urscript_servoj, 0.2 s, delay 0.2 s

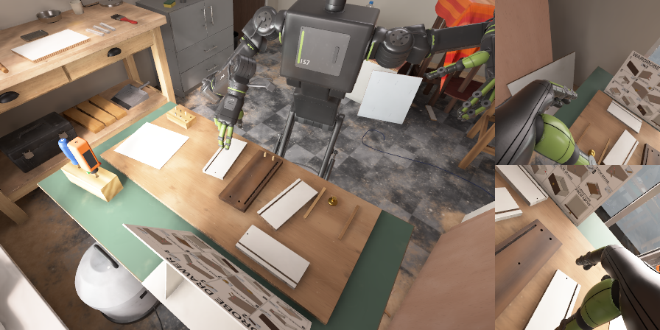R joints 33 30 -28 133 26 -114 42, 419 -178 981, -3 -5 -100, 100 1 -3, 96, tips 15 -9 124, 23 102 126, 6 103 125, -10 40 66, -22 40 59. L joints 58 114 -23 126 111 -64 86, 352 341 1257, 35 -65 -68, -77 -61 19, 96, tips 15 12 123, 21 -106 124, 4 -106 125, -13 -107 122, -28 -104 102. Torso joints 446. Base. Camera 1025 149 1594, -61 -27 -74, -42 91 1
servoj([0.5845, 0.5299, -0.4920, 2.3130, 0.4581, -1.9929, 0.7255]) # right
rq_move(0) # right
set_thumb([0.015, -0.009, 0.124]) # right
set_index([0.023, 0.102, 0.126]) # right
set_middle([0.006, 0.103, 0.125]) # right
set_ring([-0.010, 0.040, 0.066]) # right
set_little([-0.022, 0.040, 0.059]) # right
servoj([1.0185, 1.9840, -0.3975, 2.2021, 1.9449, -1.1109, 1.4968]) # left
rq_move(0) # left
set_thumb([0.015, 0.012, 0.123]) # left
set_index([0.021, -0.106, 0.124]) # left
set_middle([0.004, -0.106, 0.125]) # left
set_ring([-0.013, -0.107, 0.122]) # left
set_little([-0.028, -0.104, 0.102]) # left
set_torso([0.446])
set_base([0.000, 0.000, 0.0000])

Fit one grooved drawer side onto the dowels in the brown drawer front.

servoj([0.8637, 0.7275, -0.8234, 2.2542, 0.6093, -1.9929, 1.2069]) # right
set_index([0.023, 0.103, 0.125]) # right
set_little([-0.021, 0.040, 0.059]) # right
servoj([1.0196, 1.9842, -0.4005, 2.2030, 1.9444, -1.1094, 1.4964]) # left
